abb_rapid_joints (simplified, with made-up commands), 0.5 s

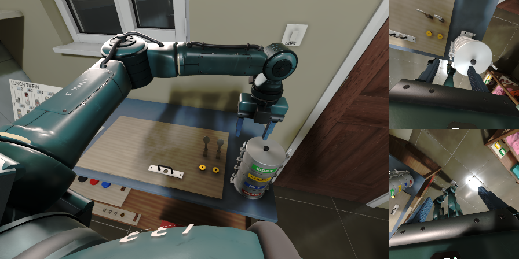R joints 165 93 -134 127 -72 115 -111, 280 -381 379, 0 1 -100, -48 -88 -1, 110. L joints 98 13 -93 84 97 -89 81, 476 5 289, 1 0 -100, 19 -98 0, 68. Torso joints 481. Base. Head 23 43. Camera 106 32 614, 67 29 -68, 39 -92 0
T_ROB_R: MoveAbsJ [164.6,92.7,-133.8,127.3,-71.9,115.5,-111.2], v10, fine, tool0;
T_ROB_R: g_MoveTo 110.0;
T_ROB_L: MoveAbsJ [97.9,13.3,-93.2,83.5,97.4,-89.2,81.0], v10, fine, tool0;
T_ROB_L: g_MoveTo 67.7;
Set_torso [480.8];
Set_base [0.0,0.0,0.0];
Set_head [23.0,42.9];

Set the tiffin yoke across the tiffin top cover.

T_ROB_R: MoveAbsJ [164.4,93.1,-134.0,127.6,-72.5,115.3,-111.3], v10, fine, tool0;
T_ROB_L: MoveAbsJ [98.0,36.2,-93.2,103.7,96.5,-90.1,77.9], v300, fine, tool0;
T_ROB_L: g_MoveTo 83.7;
Set_torso [484.3];
Set_head [22.8,42.9];
